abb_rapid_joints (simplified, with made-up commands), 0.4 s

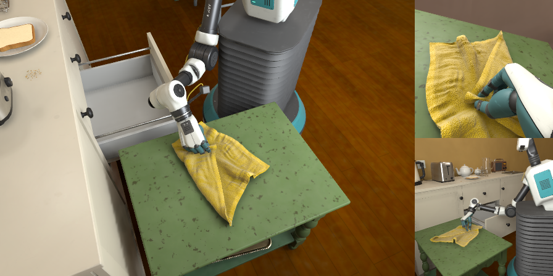R joints 44 -3 79 -143 82 151, 584 27 554, -24 33 -91, 78 63 3, 0, tips 16 37 125, 17 55 127, 7 44 69, -10 41 61, -21 40 55. Torso joints 85. Camera 1096 311 1383, -53 -29 -80, -48 88 0
MoveAbsJ [44.4,-3.0,78.8,-142.7,82.4,150.9], v10, fine, tool0;
g_MoveTo 0.0;
Set_thumb [16.1,36.9,125.3];
Set_index [16.6,54.8,126.5];
Set_middle [6.5,43.6,68.6];
Set_ring [-9.6,41.1,61.2];
Set_little [-21.2,40.1,55.2];
Set_torso [84.7];

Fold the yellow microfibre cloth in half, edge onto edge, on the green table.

MoveAbsJ [45.2,-2.6,80.5,-142.3,84.9,151.8], v40, fine, tool0;
g_MoveTo 0.5;
Set_thumb [15.5,44.5,123.0];
Set_index [17.9,45.7,123.6];
Set_middle [6.5,43.6,68.7];
Set_ring [-9.6,41.4,61.1];
Set_little [-20.9,40.2,55.1];
